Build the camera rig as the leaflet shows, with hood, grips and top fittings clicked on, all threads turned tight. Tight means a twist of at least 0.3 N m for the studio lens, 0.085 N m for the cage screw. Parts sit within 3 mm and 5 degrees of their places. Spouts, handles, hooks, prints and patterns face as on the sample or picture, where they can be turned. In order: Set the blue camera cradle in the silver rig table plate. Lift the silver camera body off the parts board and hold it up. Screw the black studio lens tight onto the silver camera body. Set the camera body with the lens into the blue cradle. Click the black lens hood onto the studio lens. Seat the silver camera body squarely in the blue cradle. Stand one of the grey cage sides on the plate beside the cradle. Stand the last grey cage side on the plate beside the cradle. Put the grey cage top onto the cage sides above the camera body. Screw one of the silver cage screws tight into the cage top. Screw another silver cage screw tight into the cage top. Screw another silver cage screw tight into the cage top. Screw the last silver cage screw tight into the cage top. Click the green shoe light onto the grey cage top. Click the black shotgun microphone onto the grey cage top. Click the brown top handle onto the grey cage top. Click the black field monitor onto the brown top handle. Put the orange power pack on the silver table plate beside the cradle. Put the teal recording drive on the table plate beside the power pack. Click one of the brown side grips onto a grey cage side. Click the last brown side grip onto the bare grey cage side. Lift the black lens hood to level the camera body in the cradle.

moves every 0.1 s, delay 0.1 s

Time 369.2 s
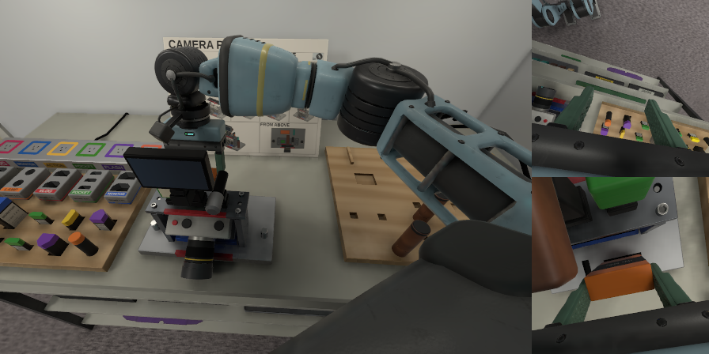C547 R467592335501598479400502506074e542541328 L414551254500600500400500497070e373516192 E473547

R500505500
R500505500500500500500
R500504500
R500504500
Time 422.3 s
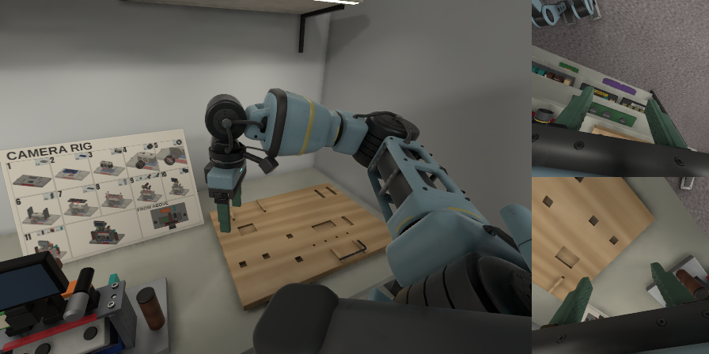C529 R483579350500600499488499401080e559537358 L417559199500600500419500442070e416523124 E440529

E503501
E521507
E551516
E582526
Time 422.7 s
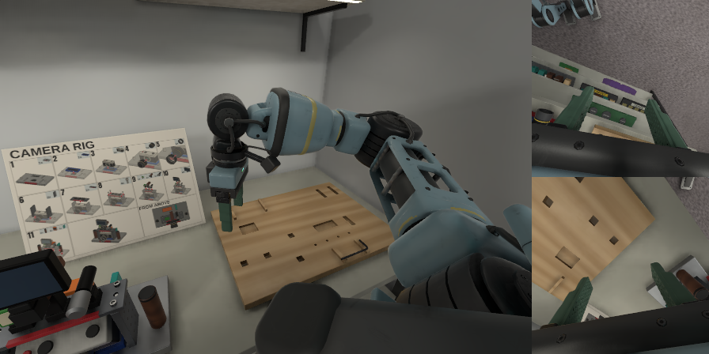C529 R485579350500600499486499401080e561537357 L416559201500600500418500443070e414523126 E441529

E600532
E597531
E574523
hold
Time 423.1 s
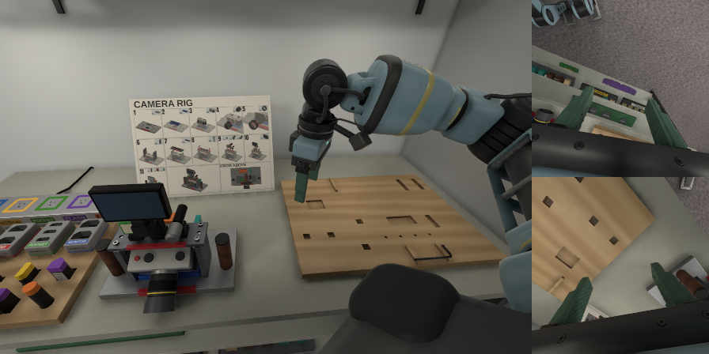C536 R530576349499600499451499413080e604534328 L412556235500600500403500477070e383521166 E462536

hold
hold
hold
hold
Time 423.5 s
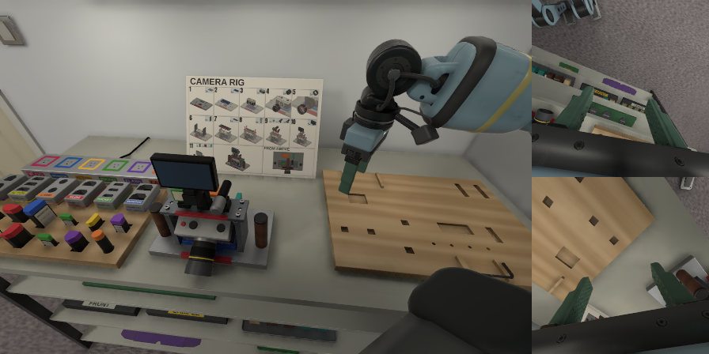C539 R548575344499600500439499421080e618534312 L413555249500600500400500492070e375520185 E471538

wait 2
L507497508503501500512
L516496517507502500500
L526502529511503500500
L534510538515503499500e505493526
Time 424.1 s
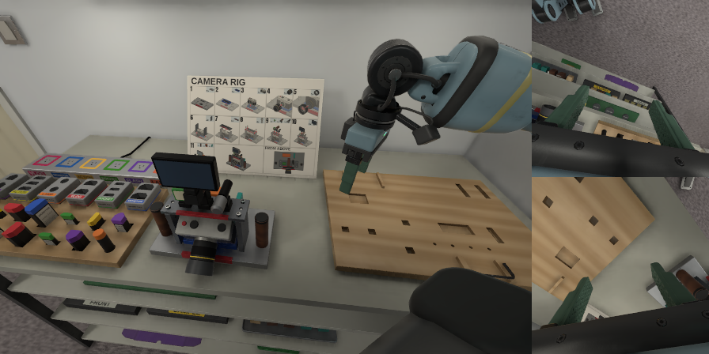C539 R548575344499600500439499421080e618534312 L417554252500600505400500493082e375519188 E471538

L540516544517504499500e506493531
L542519547518505499500e507496536
L543523547519505499500e508500539
L542526546519505499500
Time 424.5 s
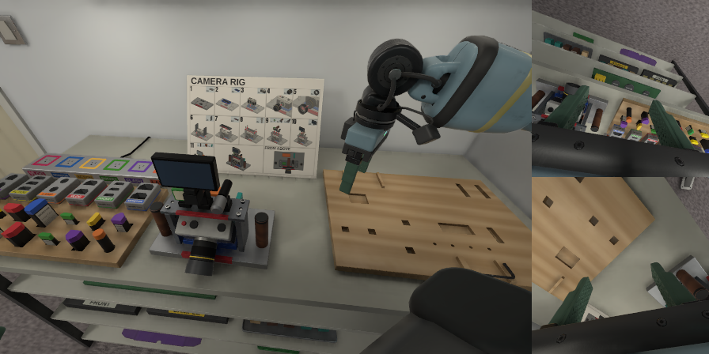C539 R548575344499600500439499421080e618533312 L433560270501596528400501499082e377516201 E471538

L541528545518505499500
L540530543517504499500
L539533543517504499500
L537535540517504499500e518523544
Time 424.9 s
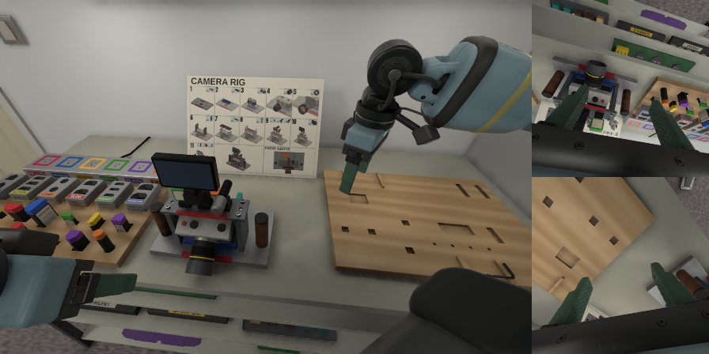C539 R548576344499600500439499421080e618534312 L450572289505586551400501507082e382520220 E471538

L531540533514503499500e516529538
L523544525511503500500
L513544516507502500500
L506538507504501500500
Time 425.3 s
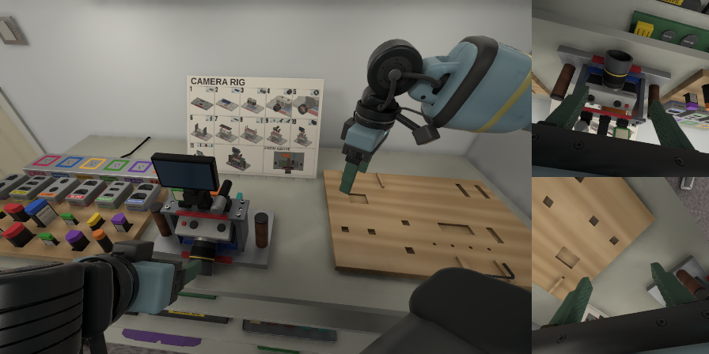C539 R548576344499600500439499421080e617534312 L463586303508575565401501512082e389532237 E471538

L502530502
L500522501
L499511501
L500504500
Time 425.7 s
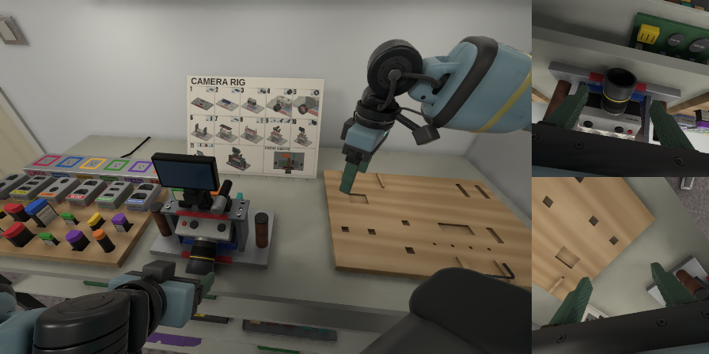C539 R548576344499600500439499421080e618534312 L465602306509572569401500513082e391543240 E471538

hold
hold
L501508507500499500496
L503515515501499500500
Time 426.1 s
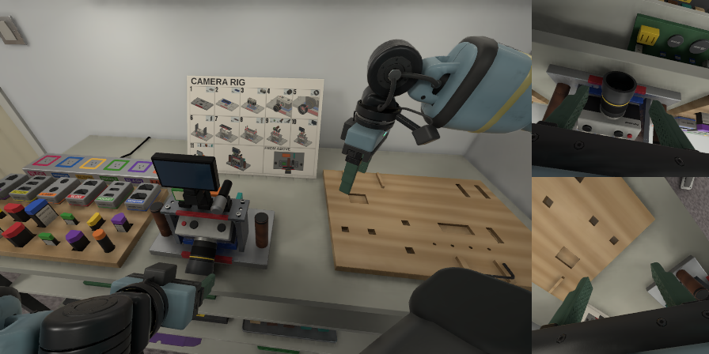C539 R548576344499600500439499421080e618534312 L465603306509572569401500513082e391544240 E471538

L504520519
L504520520
L502516516
L501511511
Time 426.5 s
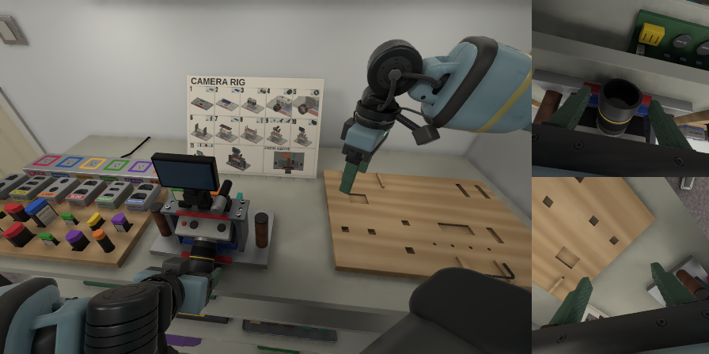C539 R548576344499600500439499421080e618534312 L467612314508571569401500512078e394549244 E471538

L500506505
hold
L501500500
L501500500500500500460
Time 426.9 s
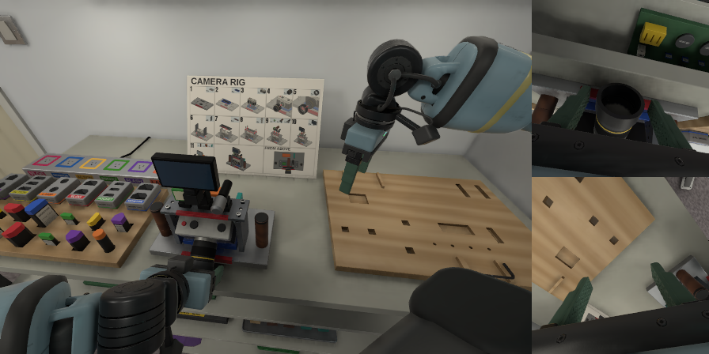C539 R548576344499600500439499421080e618534312 L467614316508571570401500512078e396551245 E471538

L500500500500500500460
L500500500500500500460
L500500500500500500460
L500500500500500500490
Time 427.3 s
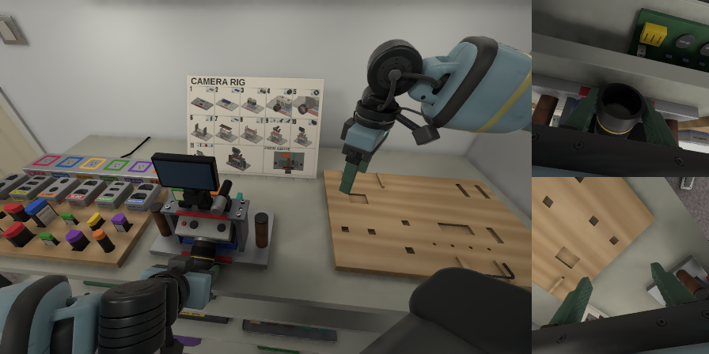C539 R548576344499600500439499421080e618534312 L467614316508571570401500512056e396552246 E471538

L500500500500500500490
L500500500500500500490
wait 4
L500498500497500500500
L500496499495500500500
L500494498492500501500
L500493498491500501500
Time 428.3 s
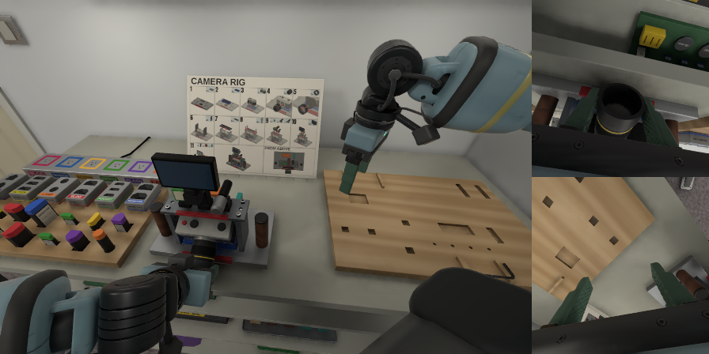C539 R548576344499600500439499421080e618534312 L467613316508574566401500512056e396550246 E471538

L500492498490500501500e505479505
L500492498490500502500
L500492498490500502500
L500492498490500501500
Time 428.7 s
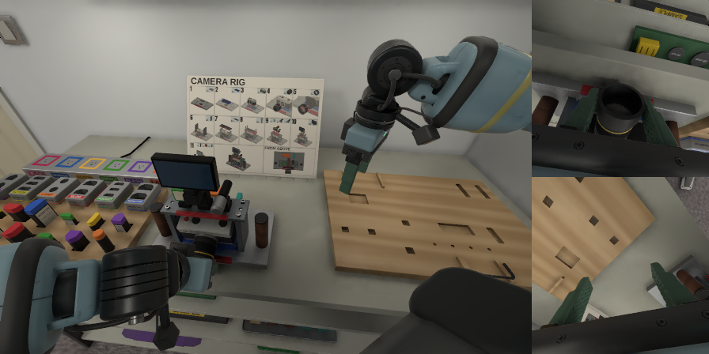C539 R548576344499600499439499421080e618534312 L467611315507584554401500513056e399541249 E471538

L500493498491500501500
L500493499492500501500
L500494499492500502500
L501494500492500501500
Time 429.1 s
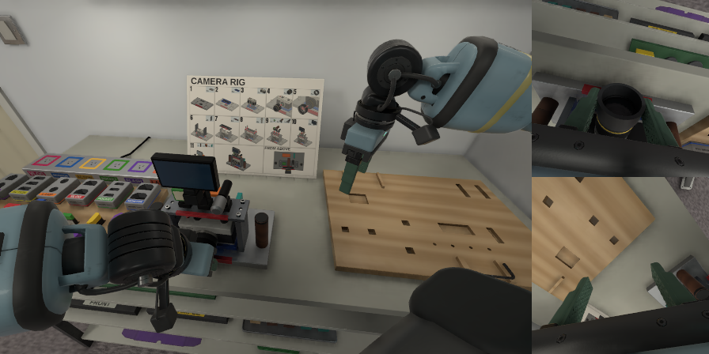C539 R548576344499600499439499421080e618534312 L467608315505591541401500513056e402537251 E471538

L501495499494500501500
L501495499496500501500
L500496498497500500500
L500496498497500500500
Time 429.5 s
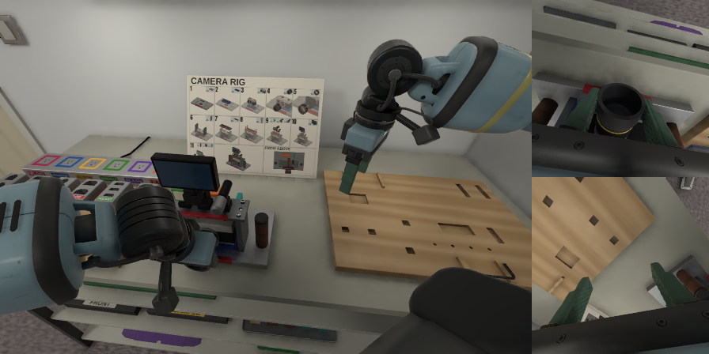C539 R548576344499600499439499421080e618533312 L467607316504594533401499513056e405536253 E471538

hold
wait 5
L500499498
hold
L500499499
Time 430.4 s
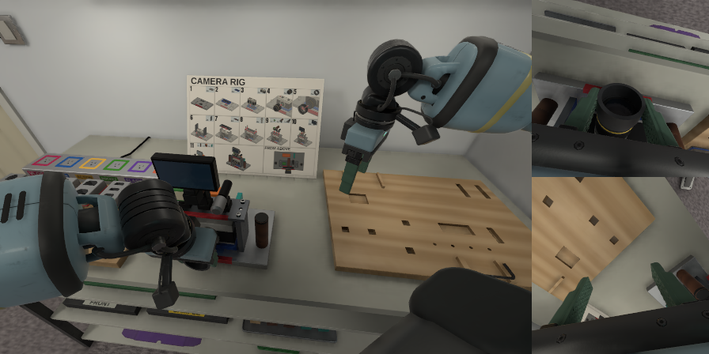C539 R548576344499600499439499421080e618534312 L467607316503595530401500513056e406536254 E471538

hold
hold
hold
hold
hold
L500500499
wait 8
L500500500
hold
hold
hold
hold
hold
hold
L500500500500500500510
L500500500500500500503
L500500500500500500507
